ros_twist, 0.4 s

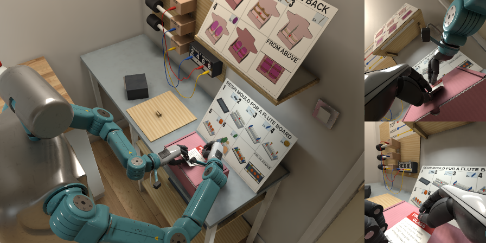R 625 -99 128, 3 71 -71, 93 24 28, 0, tips 15 40 122, 21 55 124, 4 55 123. L 523 -97 137, 63 -5 -77, -77 -9 -63, 2, tips 15 -36 124, 22 -52 124, 4 -54 124. Base. Camera 75 -705 1204, 39 55 -74, 83 -56 2

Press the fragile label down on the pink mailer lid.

right_twist: {linear: {x: -0.014, y: 0.002, z: 0.000}, angular: {x: 0.02, y: 0.15, z: -0.16}}
right_gripper: {position: 0.024}
right_thumb: {thumb_x: -0.001, thumb_y: -0.018, thumb_z: 0.003}
right_index: {index_x: 0.002, index_y: 0.012, index_z: 0.001}
right_middle: {middle_x: 0.000, middle_y: 0.017, middle_z: 0.001}
left_twist: {linear: {x: -0.023, y: 0.039, z: 0.059}, angular: {x: 0.00, y: 0.00, z: -0.03}}
left_gripper: {position: 0.025}
left_thumb: {thumb_x: 0.000, thumb_y: 0.029, thumb_z: 0.001}
left_index: {index_x: 0.000, index_y: -0.037, index_z: 0.003}
left_middle: {middle_x: 0.000, middle_y: -0.032, middle_z: 0.003}
cmd_vel: {linear: {x: 0.000, y: 0.000}, angular: {z: 0.000}}
